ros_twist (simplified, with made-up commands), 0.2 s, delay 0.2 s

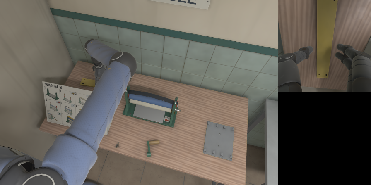R 858 80 836, -1 1 -100, -99 -16 1, 74, tips 0 -49 177, 15 47 178, -15 47 178. Base. Camera 104 -502 2125, 49 20 -85, 34 -94 -2

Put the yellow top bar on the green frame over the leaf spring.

twist: {linear: {x: -0.001, y: 0.006, z: -0.067}, angular: {x: 0.00, y: 0.02, z: 0.00}}
gripper: {position: 0.057}
thumb: {thumb_x: 0.000, thumb_y: 0.009, thumb_z: 0.000}
index: {index_x: 0.000, index_y: -0.010, index_z: 0.000}
middle: {middle_x: 0.000, middle_y: -0.009, middle_z: 0.000}
cmd_vel: {linear: {x: 0.000, y: 0.000}, angular: {z: 0.00}}
